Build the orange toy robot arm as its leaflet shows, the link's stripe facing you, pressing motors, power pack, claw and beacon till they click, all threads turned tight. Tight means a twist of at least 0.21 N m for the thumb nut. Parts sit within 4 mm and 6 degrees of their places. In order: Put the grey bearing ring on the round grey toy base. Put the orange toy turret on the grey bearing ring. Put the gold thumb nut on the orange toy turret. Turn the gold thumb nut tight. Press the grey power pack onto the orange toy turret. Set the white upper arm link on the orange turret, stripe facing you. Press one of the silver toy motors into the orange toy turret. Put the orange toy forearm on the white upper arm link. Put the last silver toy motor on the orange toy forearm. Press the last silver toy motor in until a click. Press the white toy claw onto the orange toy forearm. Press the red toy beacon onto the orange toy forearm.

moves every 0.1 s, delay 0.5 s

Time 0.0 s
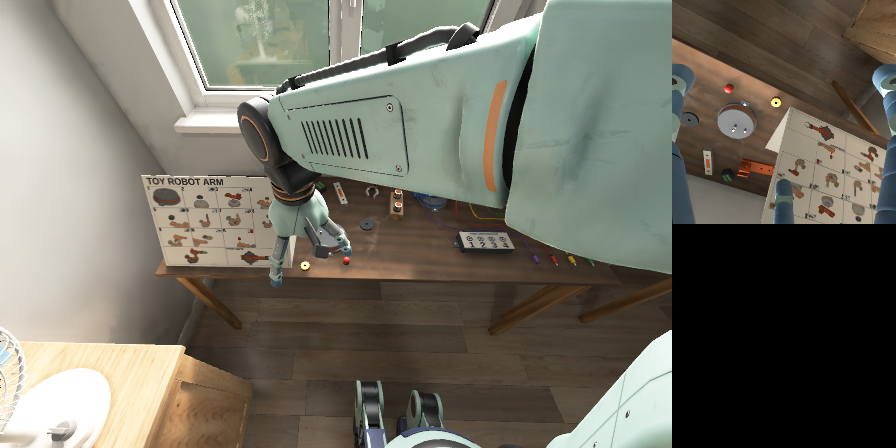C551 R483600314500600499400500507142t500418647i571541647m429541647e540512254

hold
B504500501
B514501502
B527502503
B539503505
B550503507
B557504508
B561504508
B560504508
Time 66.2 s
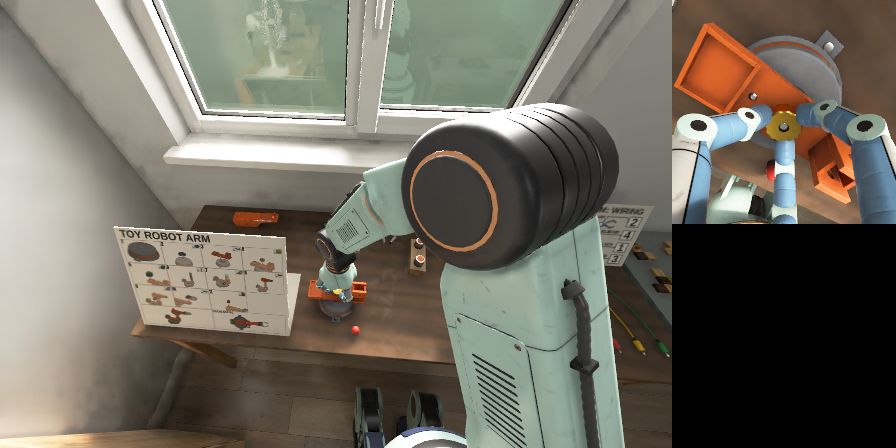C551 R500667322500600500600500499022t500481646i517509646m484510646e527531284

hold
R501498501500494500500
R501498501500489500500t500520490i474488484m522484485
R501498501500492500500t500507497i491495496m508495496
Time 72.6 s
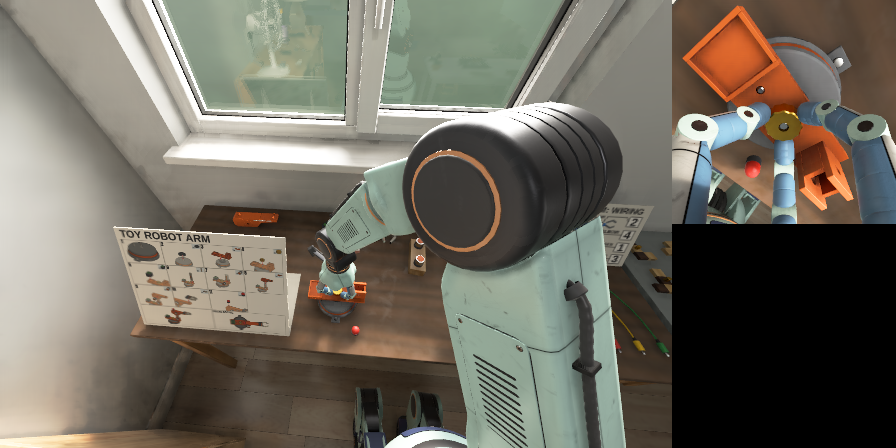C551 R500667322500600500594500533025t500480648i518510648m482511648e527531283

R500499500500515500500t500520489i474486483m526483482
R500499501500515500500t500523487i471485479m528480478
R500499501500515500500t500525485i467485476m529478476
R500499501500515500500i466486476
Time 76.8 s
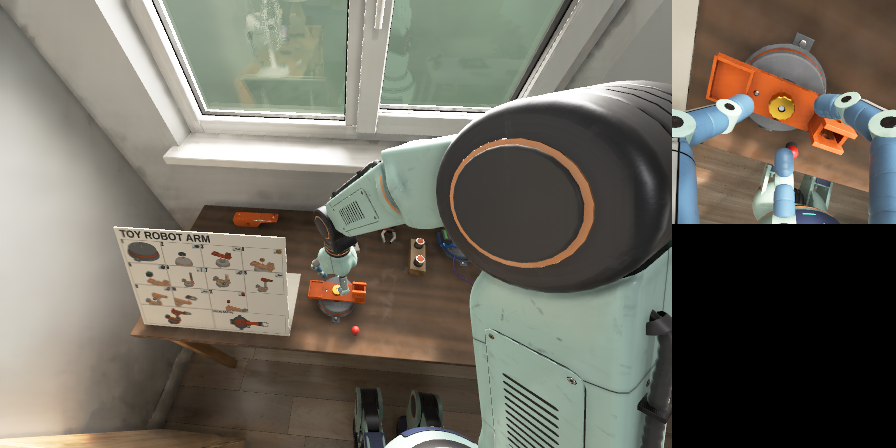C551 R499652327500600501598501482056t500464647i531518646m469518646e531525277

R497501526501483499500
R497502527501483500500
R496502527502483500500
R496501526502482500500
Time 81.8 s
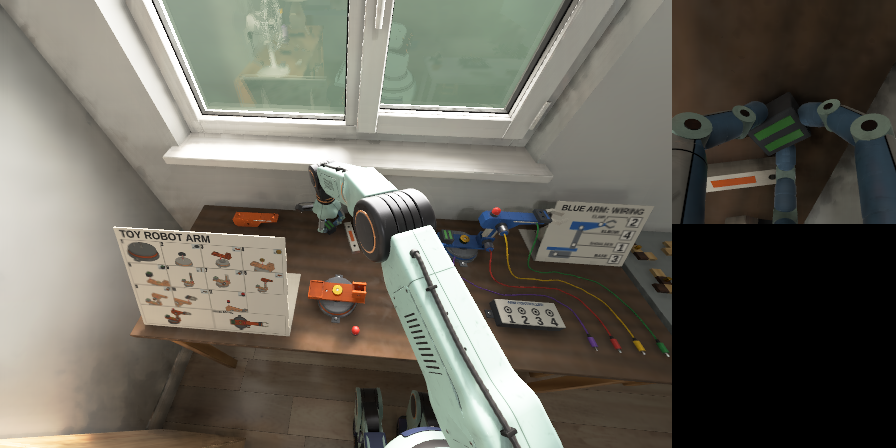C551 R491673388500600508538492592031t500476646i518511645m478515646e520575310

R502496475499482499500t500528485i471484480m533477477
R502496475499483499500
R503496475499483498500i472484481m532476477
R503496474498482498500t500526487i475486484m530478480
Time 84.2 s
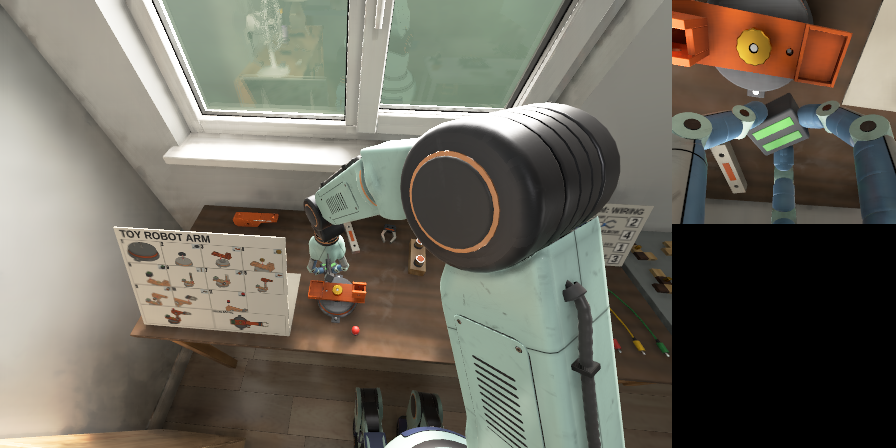C551 R492656335498600501410497543031t500476646i517511645m477513646e527530283

R494496492499483500500t499529484
R495496492500483501500t499529484i475484483
R495496491500482501500t499529484
R494499491500482501500
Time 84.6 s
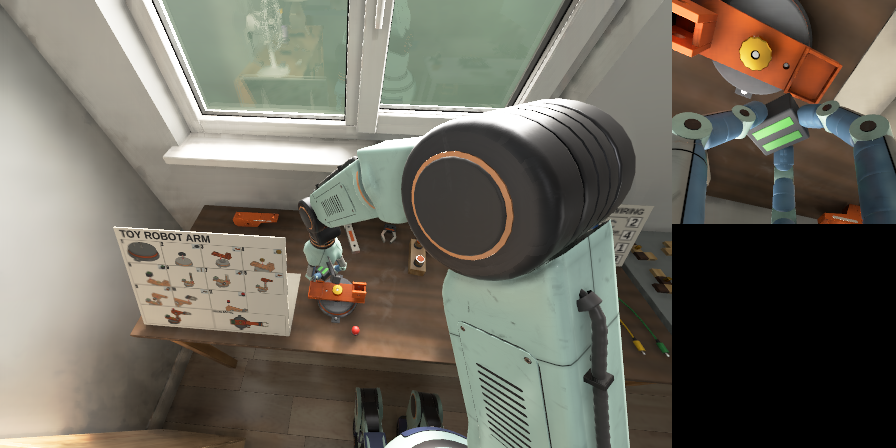C551 R489654330497600500401497514031t500476646i517511645m477513646e526529281

R494504492500483501500
R496516494500488500500
R498524496499494500500
R499517499500497500500
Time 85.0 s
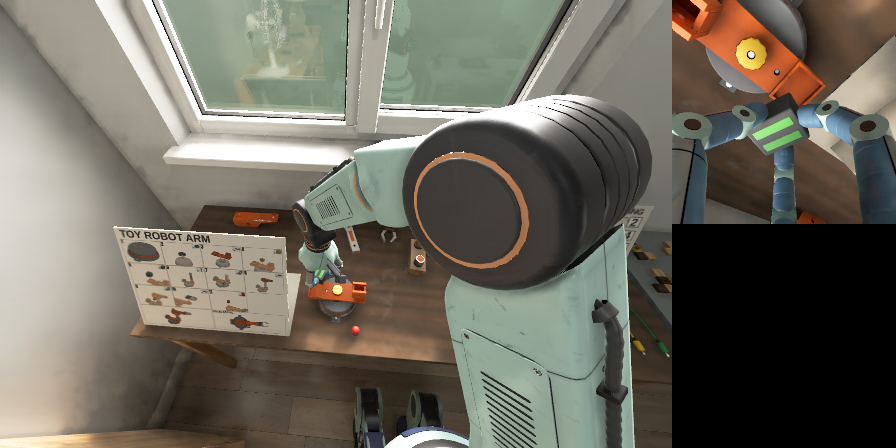C551 R487652326496600498401496487030t500476646i517510645m478513646e526527279

R500506500500499500500t499527486i478486486m531477478
Rt499525488i481488489m528478481
Rt499522489i485490491m525479484
R500500500501500500500t499522489i485490492
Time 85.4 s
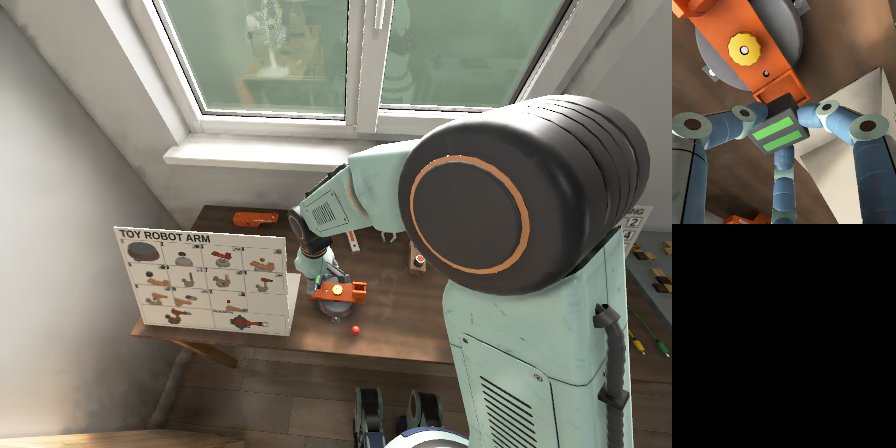C551 R485655323496600497407495463030t500476646i517510645m478513646e524528279

R500504499502499500500t499523489
R500508497503498500500
R500507497503499500500
R500505499
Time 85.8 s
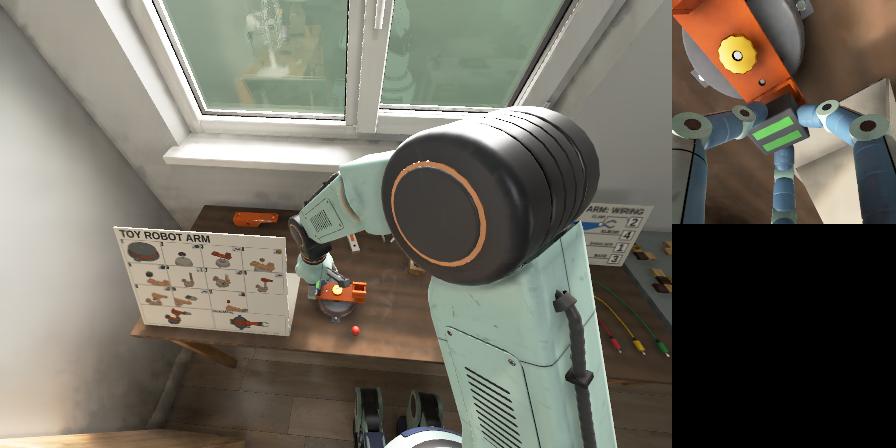C551 R484659323496600497408495461031t500476646i517510645m478513646e523530281

R500505500
R500506500t499524488i483489490m526478482
R500508500t499526486i480487488m529476479
R500510500t499529484i477486485m532475476
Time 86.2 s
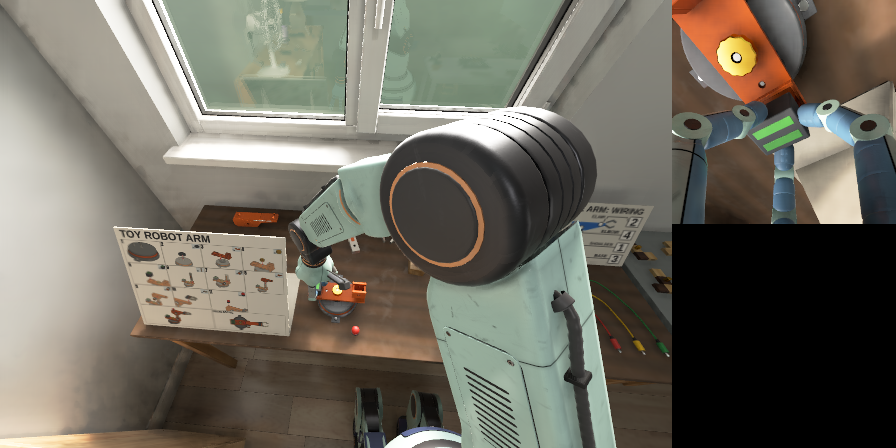C551 R484661322496600499409496460031t500476646i518510645m478513646e522531281

R500512500t499529485i476485485m533475476
R500513500t499528485m531475477
Ri472484480m534480478
hold
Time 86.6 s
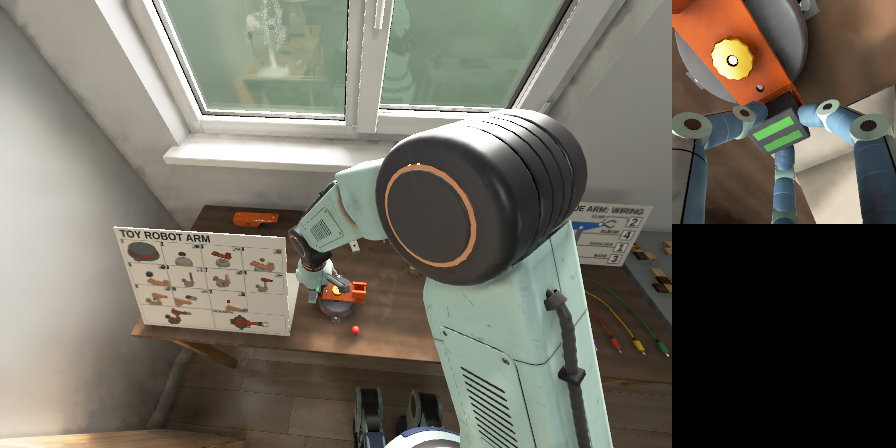C551 R484663322496600501409497459031t500476646i518510645m478514646e522531282

R500507500
R500502500
R500500500
R500499500
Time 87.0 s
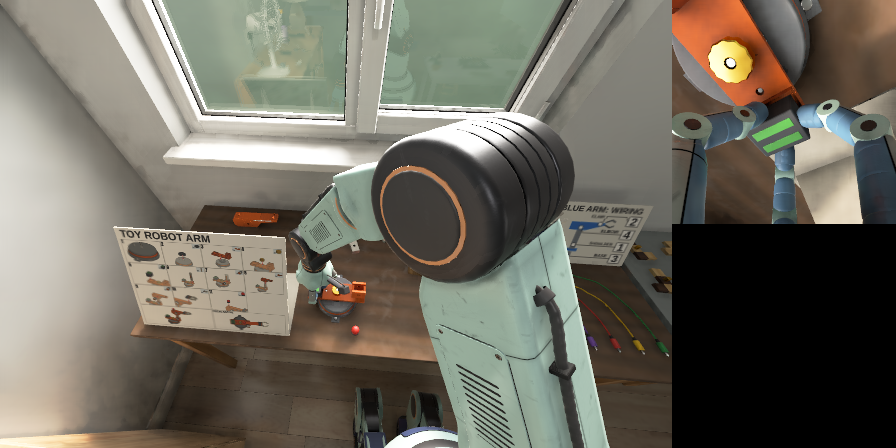C551 R484665322496600501409497459030t500477646i517510644m478514646e521532283

R499498500
hold
hold
R500501500
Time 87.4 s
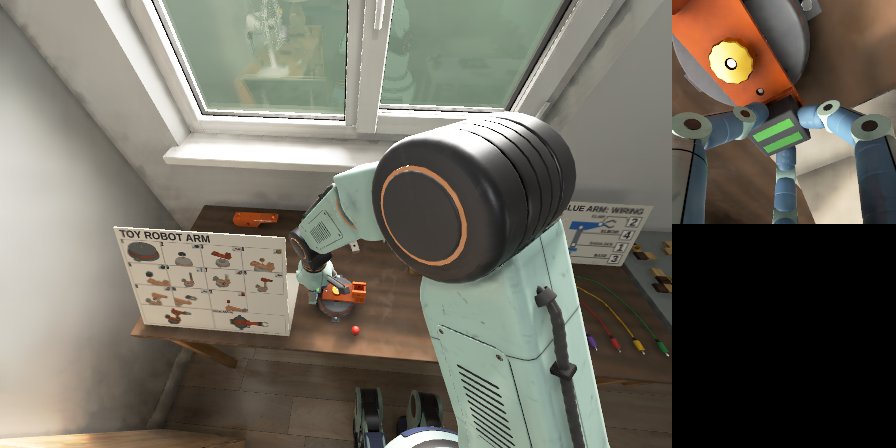C551 R484664322496600501409497460030t500477646i517510644m479515646e521532282

R500503500t500521490i478487487m526483485
Rt500507497i492495496m510494496
Rt500499500i501500500m499500500
Rt500497500i502501500m498501500
Rt500496500i504502500m496502500
Rt500491500i509505501m493503500
Rt500492500i509505502m493502500
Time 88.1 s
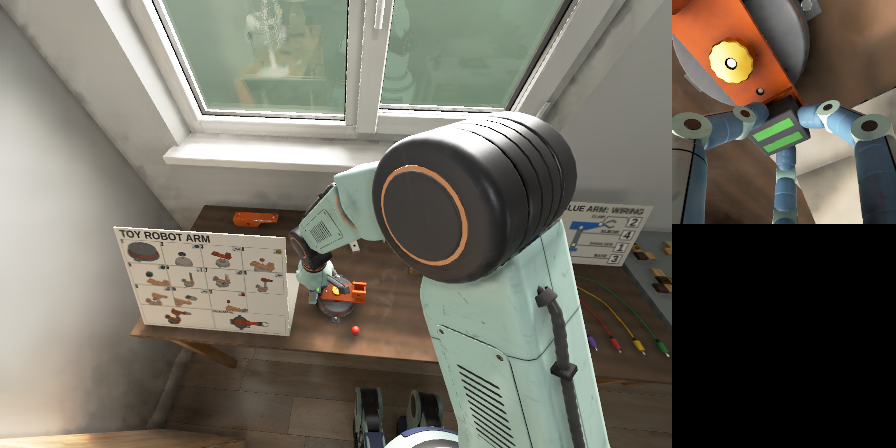C551 R484664322496600501409497460030t500477646i517510644m478515646e521532282

Rt500495500m497500500
hold
hold
hold
hold
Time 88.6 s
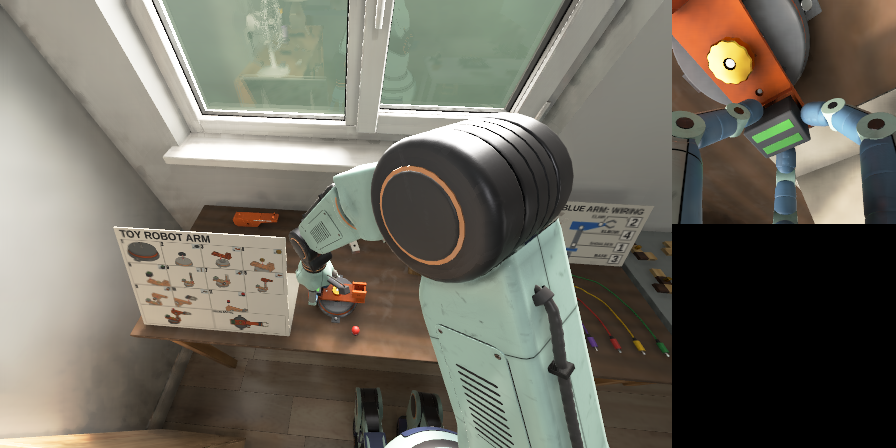C551 R484665322496600501409497459042t500471646i522513645m474517646e521532282

R501486500
R503473503t500498500i503501500m498501500
R510471515500501500500
R517477529499503499500
R522489540499505499500m499500500
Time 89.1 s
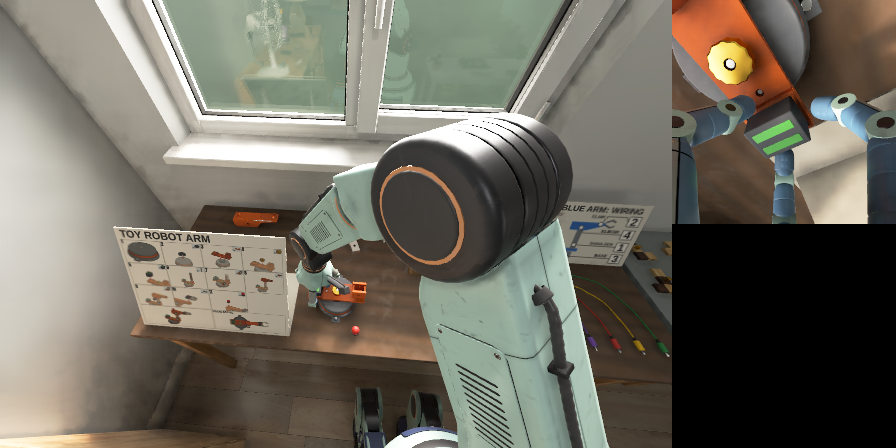C551 R484665322496600501409497459052t500466646i529517646m471517646e521532282

R524501545500506499500
R525506545500506499500
R525505545501505499500
R525505545501505499500
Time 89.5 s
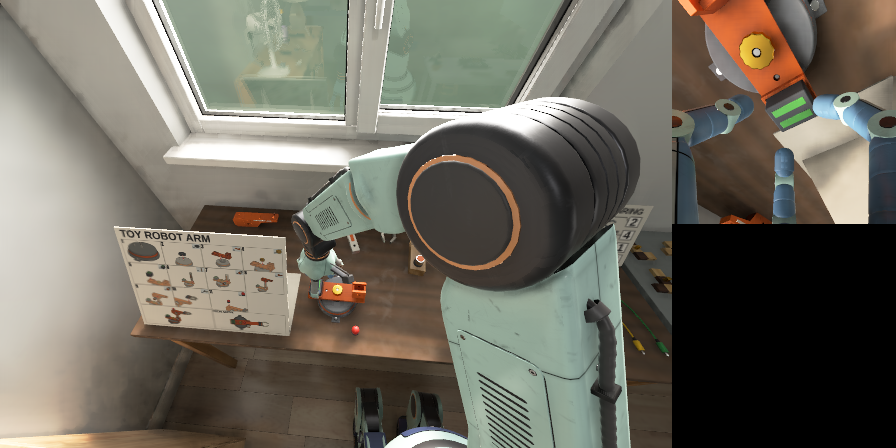C551 R487655327496600501408497461055t500464646i531517646m469518646e525528279

R524506545501505499500
R524509545501506499500
R522513541501505499500
R516521529501503499500
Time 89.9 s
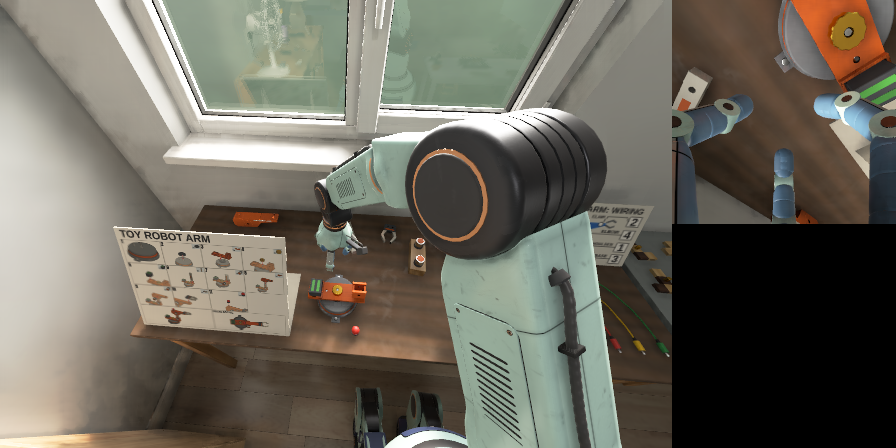C551 R498655346497600500405497469056t500464646i531518646m469518646e529533287

R508526515501502499500
R502517505
R500506501
hold
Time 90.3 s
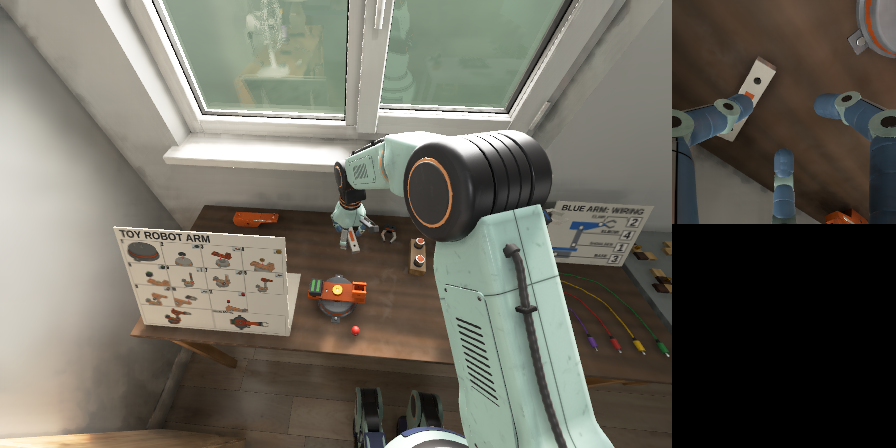C551 R509658366499600500403499476056t500464646i531518646m469518646e532543297

R500500500500500500500
R500500500
R500502500
R500508499
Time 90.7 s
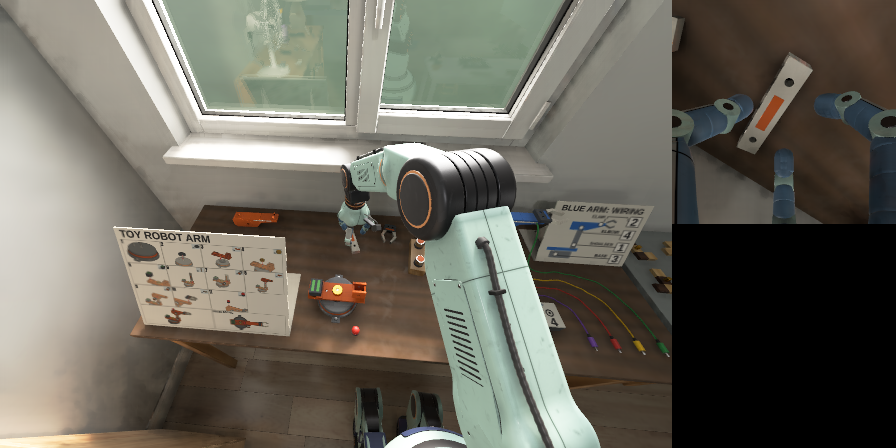C551 R512666372499600501402500479056t500464646i531518646m469518646e533552303

R500516499499500500500
R500520500
R500520500
R499517499
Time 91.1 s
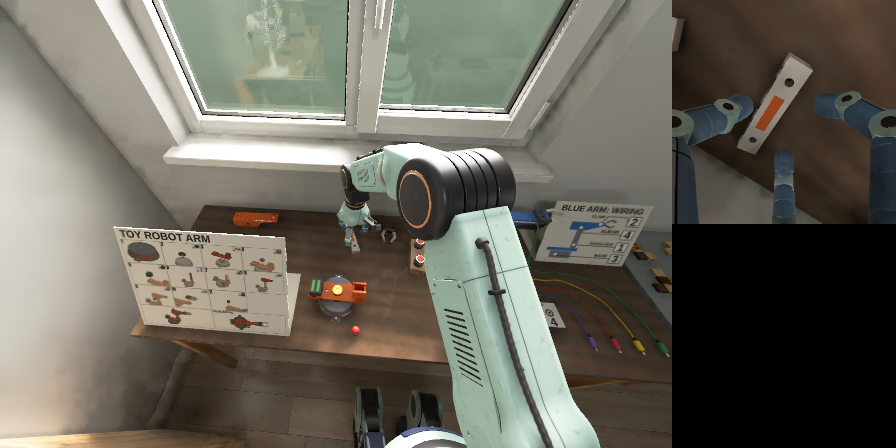C551 R512666372499600501402500479056t500464646i531518646m469518646e532552303

R499515500
R500509500
hold
R500500500
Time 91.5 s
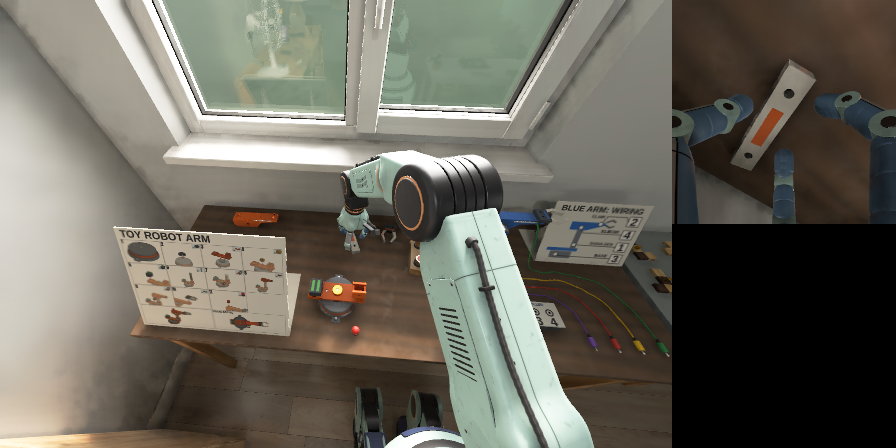C551 R512673372500600500402499479056t500464646i531518646m469518646e532556305

Rt500505500i495498500m505497500
Rt500511500i490495500m510494500
Rt500511500i490495500m510494500
Rt500511500i490494500m510494500
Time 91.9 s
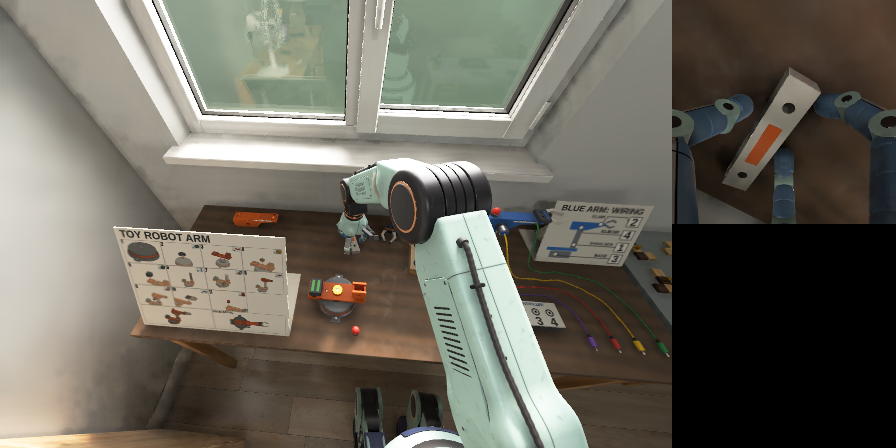C551 R512678371500600500402499479056t500464646i531518646m469518646e531560307

Rt500506501i490494500m510494500
Rt500506497i492494496m508495496
Rt500515492i484489489m516489489
Rt500522488i480485485m520485484
Ri486487490m514486489
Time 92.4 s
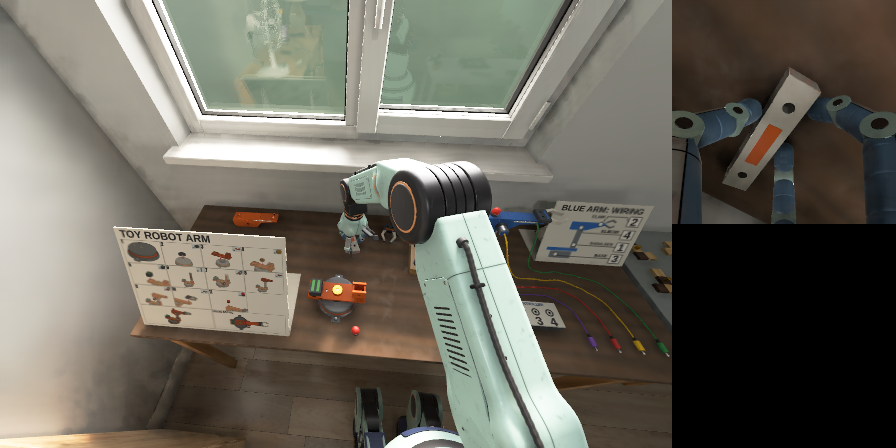C551 R512678371500600500402499479039t500473646i524514647m476514647e531560307

Rt500523490i487487491m514486491
hold
hold
hold
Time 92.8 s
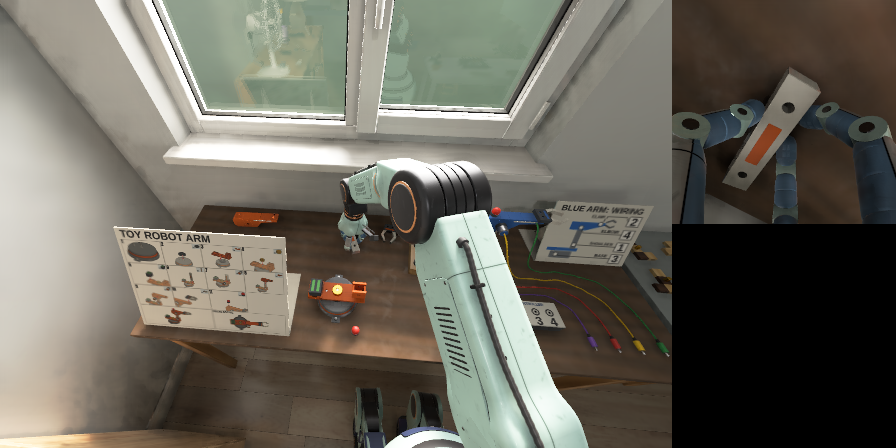C551 R512678371500600500402500479025t500474647i514511644m486511644e531560307

R500488500
R500477500
R500475500
R501479500
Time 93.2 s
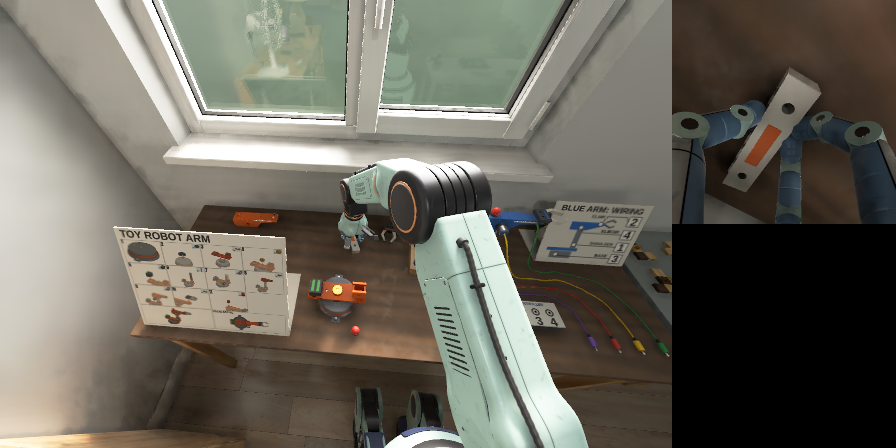C551 R512678371500600500402499479018t500475646i507511641m494511641e531560307

R501488499
R500495500
hold
hold
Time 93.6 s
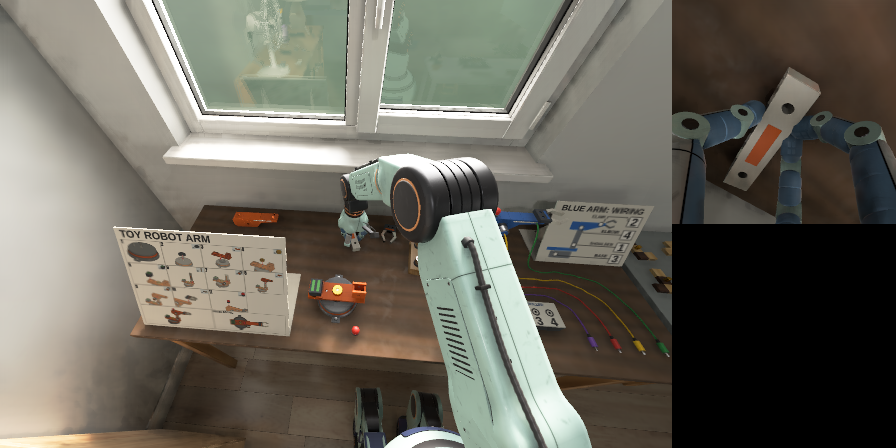C551 R512673371499600500402499479018t500475646i507511641m494511642e532557306

B499500500
B495496500
B489490499
B482482499
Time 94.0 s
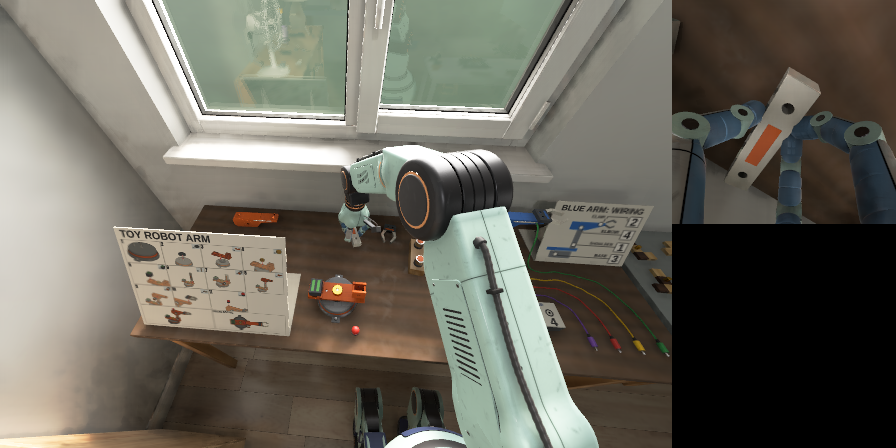C551 R512667371499600500402499479018t500475646i507511641m494511642e532553304

B476476499
B471472499
B467469499
B465467498
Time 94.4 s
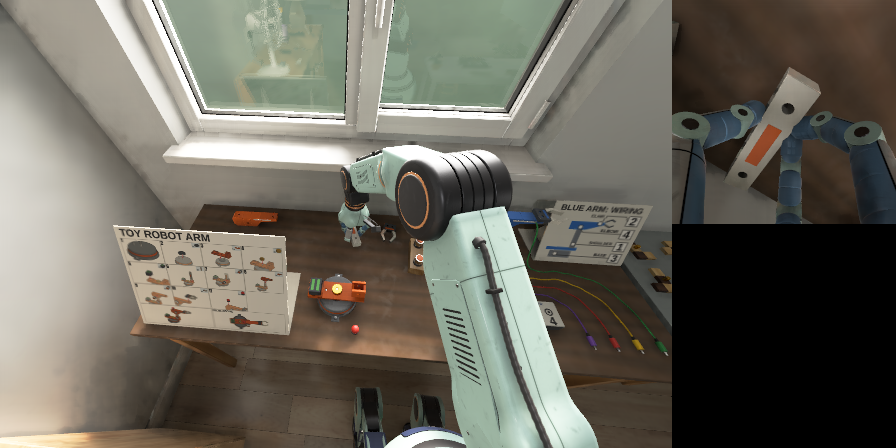C552 R512668371500600500402500479018t500475646i507511641m494511642e532553304

B466468498
B469470499
B474474499
B479480499
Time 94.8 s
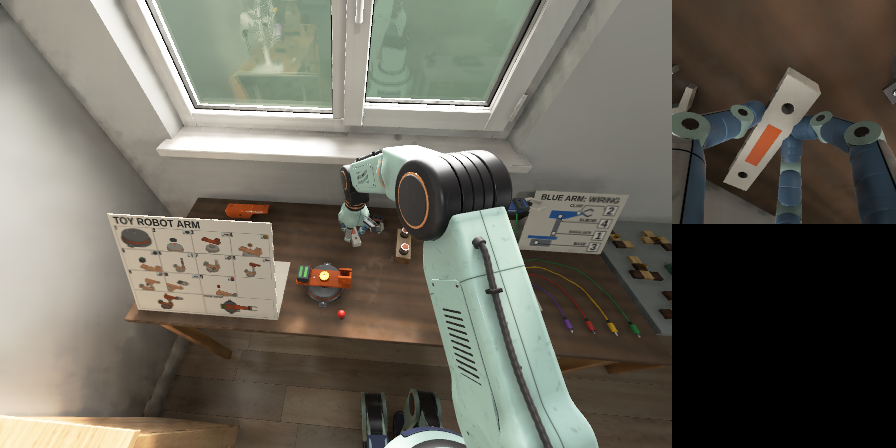C551 R512667371500600500402499479018t500475646i507511641m494511642e532553304

B486487499
B493493500
hold
hold
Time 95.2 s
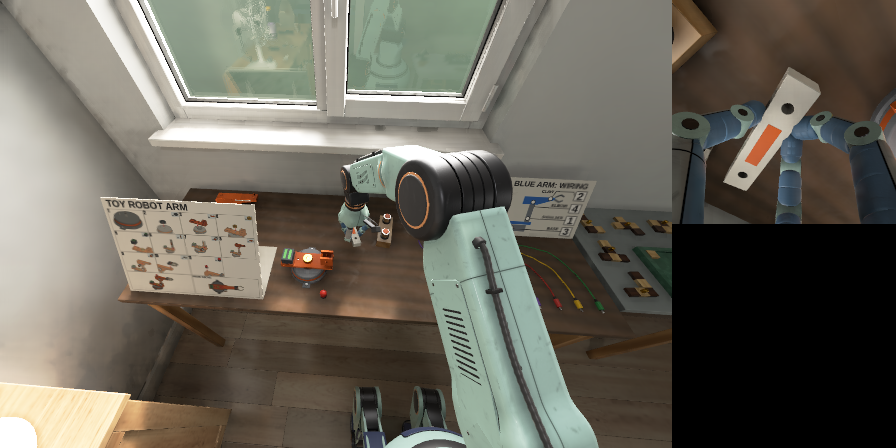C551 R512667372499600500402499479018t500475646i507511641m494511642e531553306

hold
hold
hold
hold
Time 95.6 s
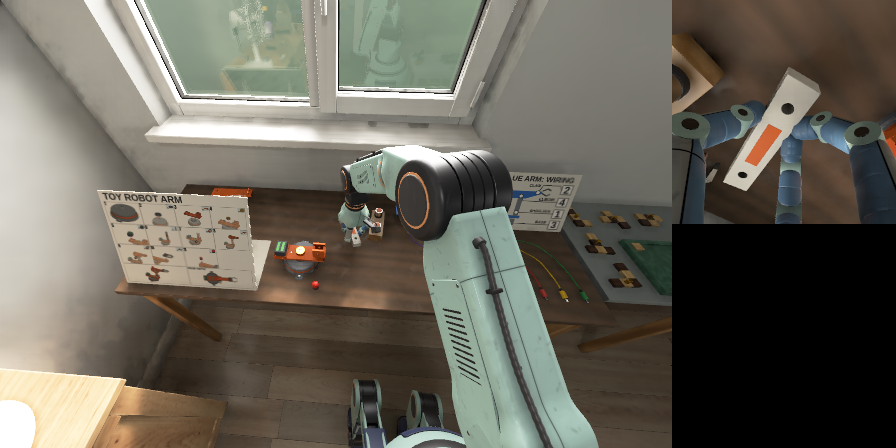C551 R512667372499600500402499479018t500475646i507511641m494511642e532553304

R498496499501497498500
R496491498501493496500
R494487497502489494500
R493485497502486492500
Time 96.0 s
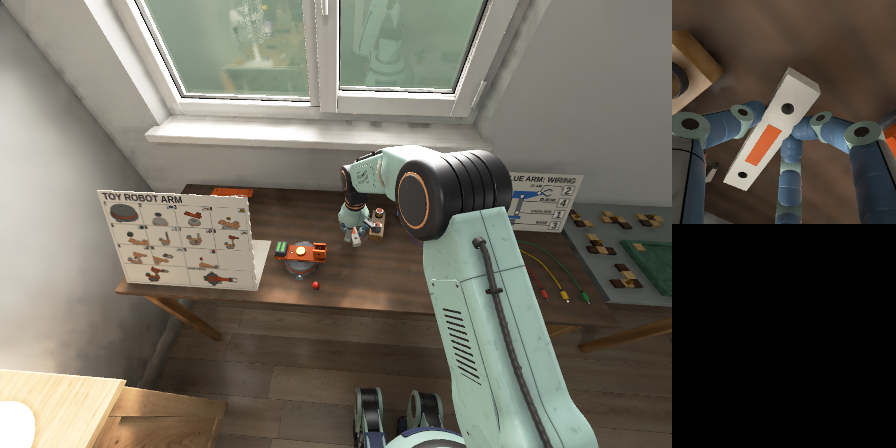C551 R512667372499600500402499479018t500475646i507511641m494511642e532553304

R493485497502484491500
R494488497502484490500
R495489497502485490500
R494489497502485490500
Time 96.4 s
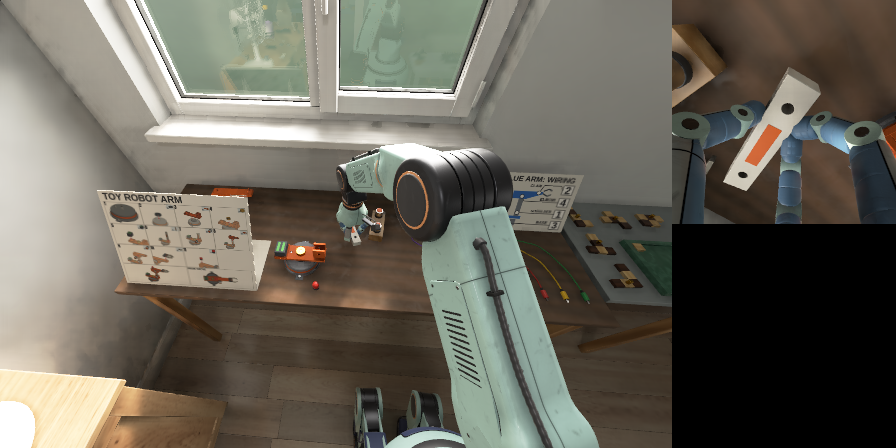C551 R511665371503600501404504472018t500475646i507511641m494511642e531552303

R494490497501485489500m510485490
R495490498501486489500
R495491498502486489500
R495491497502485489500
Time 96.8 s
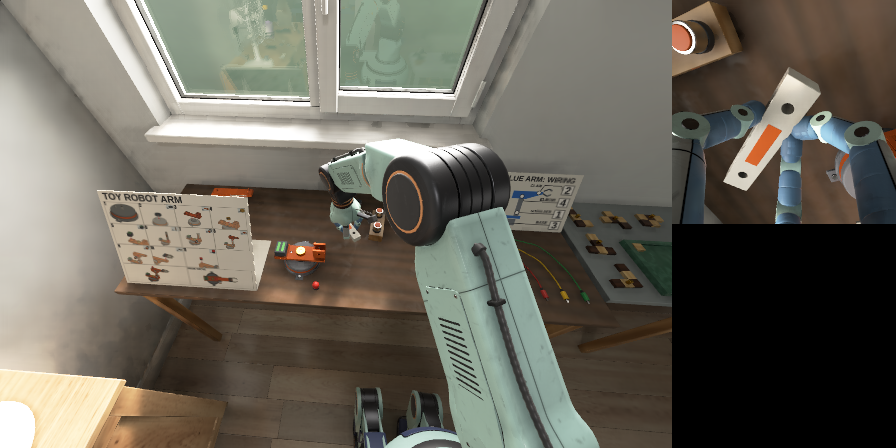C551 R509660370515599506413516453018t500475646i507511641m494511642e527549299

R495491497501485489500
R495491498501486489500
R496492498501486489500
R496493497501486489500
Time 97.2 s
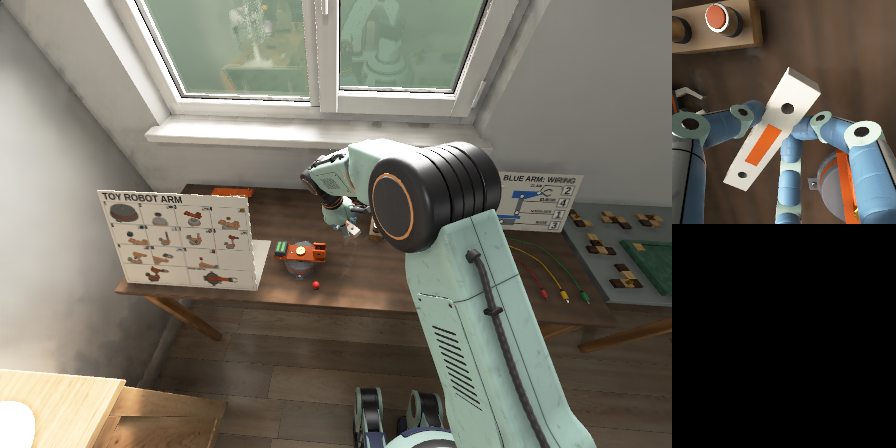C551 R507654369529595514432531433018t500475646i507511641m494511641e523547296

R496493497501486488500
R496492497501486488500
R496493497501487488500
R496493498502486488500
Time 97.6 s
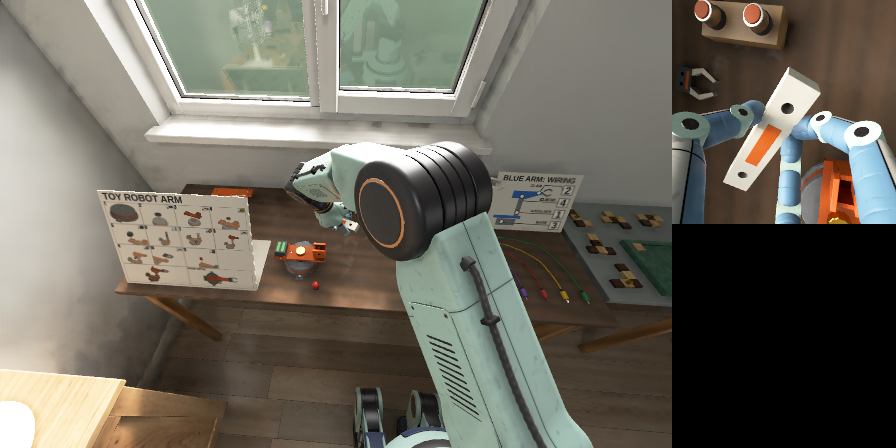C551 R505650368540588524455542421018t500475646i507511641m494511641e519545293

R496493498502486488500
R496492497501487488500
R496493497501487488500
R497493498501487488500
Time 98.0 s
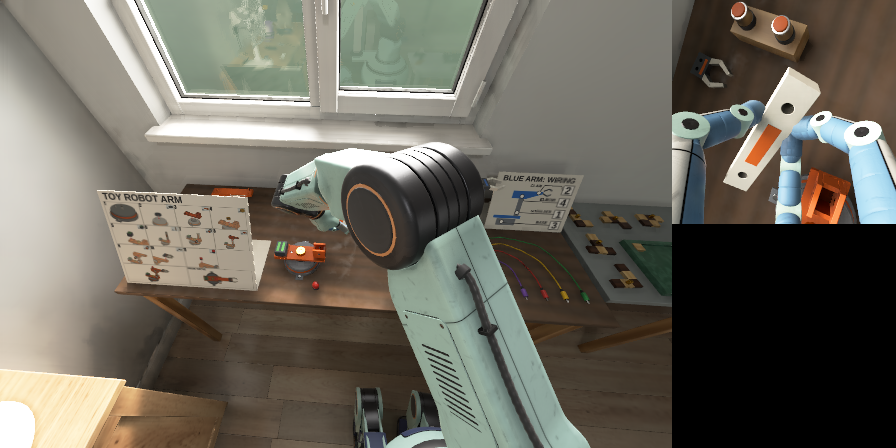C551 R504647367549580534481548414018t500475646i507511641m494511641e515544291

R497492498501486487500
R496493497501486488500
R496494497502487488500
R496494497502487488500
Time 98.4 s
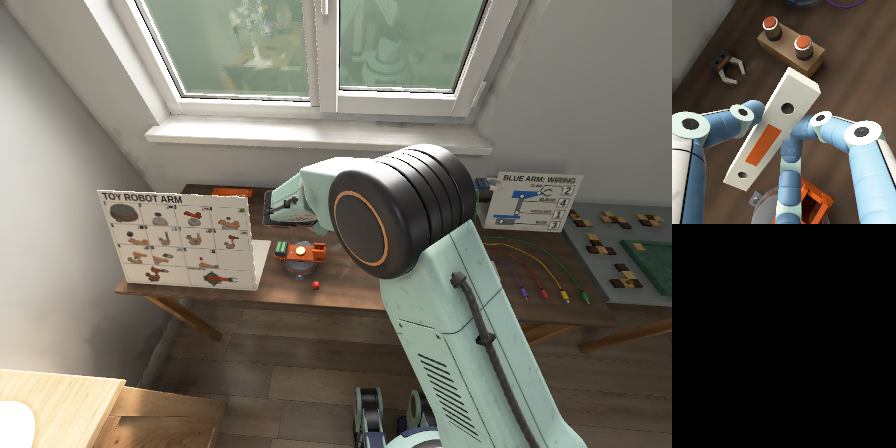C551 R502643366554570546508551414018t500475646i507511641m494511641e512542288

R496494497501487488500
R496493497501487487500
R495493496502487487500
R495494496502487488500
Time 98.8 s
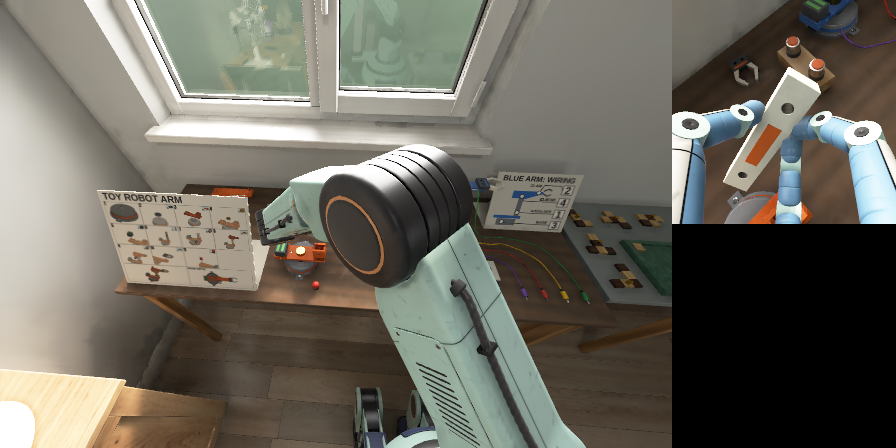C551 R501640366555559559535548420018t500475646i507511641m494511641e510541286

R495494496502486488500
R494494496502486488500
R494494496502486489500
R494494496502486489500
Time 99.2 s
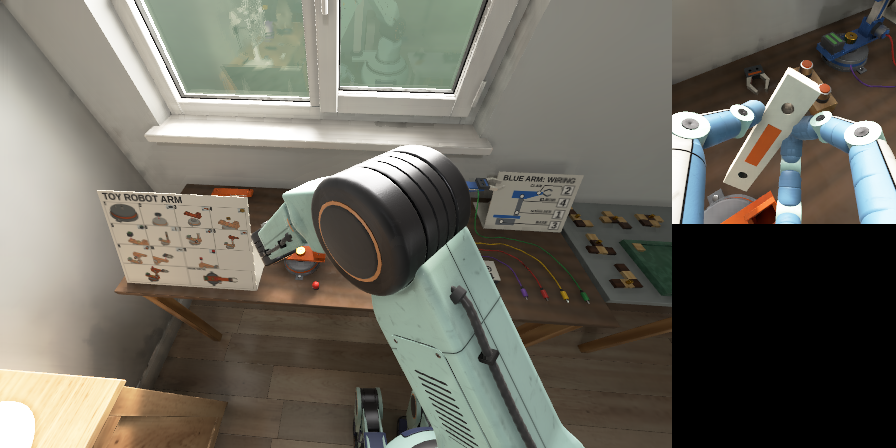C551 R499637365552547571559540430018t500475646i507511641m494511641e509540284

R493494495502486489500
R492495495502486489500
R492495495503486489500
R491495494503486489500
